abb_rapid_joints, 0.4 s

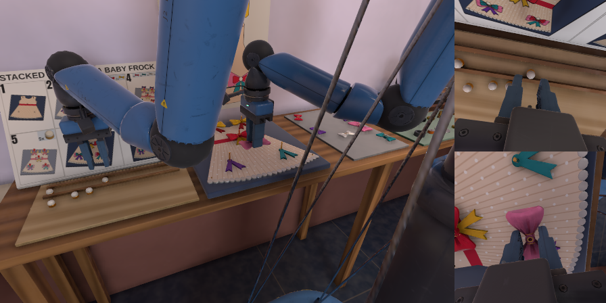R joints -41 3 108 0 -111 131, 357 24 69, 0 -1 -100, -100 1 0, 24. L joints 32 9 99 0 -108 -34, 423 431 61, 0 -1 -100, -4 -100 1, 24. Torso joints 747. Base. Camera -182 334 389, 80 -33 -50, -39 -92 -1
T_ROB_R: MoveAbsJ [-41.2,3.2,107.9,-0.5,-111.5,131.3], vmax, fine, tool0;
T_ROB_R: g_MoveTo 24.4;
T_ROB_L: MoveAbsJ [32.2,8.9,99.4,0.3,-108.5,-34.1], vmax, fine, tool0;
T_ROB_L: g_MoveTo 23.7;
Set_torso [747.4];
Set_base [0.0,0.0,0.0];

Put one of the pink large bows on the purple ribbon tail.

T_ROB_R: MoveAbsJ [-43.9,6.5,103.9,0.1,-110.2,135.7], vmax, fine, tool0;
T_ROB_R: g_MoveTo 0.0;
Set_base [0.1,-0.1,0.0];
